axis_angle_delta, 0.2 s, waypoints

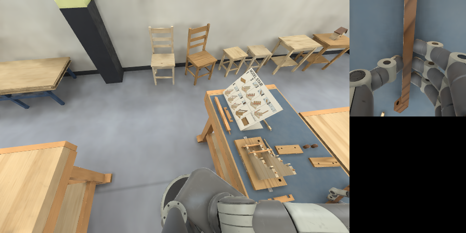R 524 -536 39, 0 -1 -100, -47 -88 1, 8, tips 0 -17 175, 30 14 178, 0 14 178, -30 14 178. Base. Camera -5 199 868, 42 33 -84, 62 -78 0

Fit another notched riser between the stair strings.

position: 0.0 0.0 -0.4; rotation: 0.62 -0.28 0.73 0.6; gripper: 0.0; thumb: 0.0 2.8 -1.4; index: 0.0 -1.4 -0.6; middle: 0.0 -1.4 -0.6; ring: 0.0 -1.5 -0.6
base: 0.0 0.0 0.0
